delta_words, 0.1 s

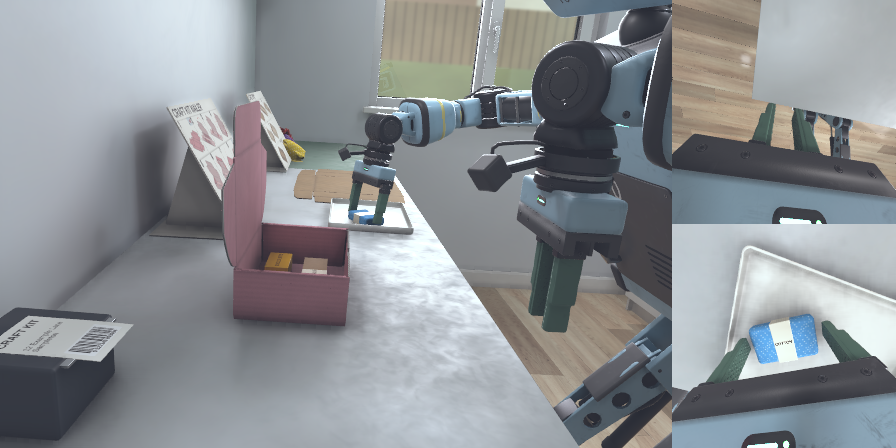R 91 316 1250, -14 99 -9, -50 1 87, 100. L 216 202 464, 0 100 0, -1 0 100, 24. Base. Camera 343, 2 27 96, 100 -6 0

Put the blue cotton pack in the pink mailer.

R down 6 tipaway 0 close 27 L right 0 B500500500
